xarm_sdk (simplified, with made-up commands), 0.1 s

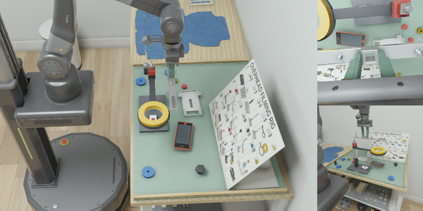R 495 -87 295, 0 0 -100, -1 100 0, 27. Base. Camera 411 -1125 1285, 2 66 -75, 100 -4 -1
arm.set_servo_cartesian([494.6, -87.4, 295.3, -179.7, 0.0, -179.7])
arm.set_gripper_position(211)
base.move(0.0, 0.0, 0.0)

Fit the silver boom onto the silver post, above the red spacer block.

arm.set_servo_cartesian([462.7, -59.3, 320.5, -179.8, -0.1, -179.7])
arm.set_gripper_position(134)
base.move(0.0, -0.1, 0.0)
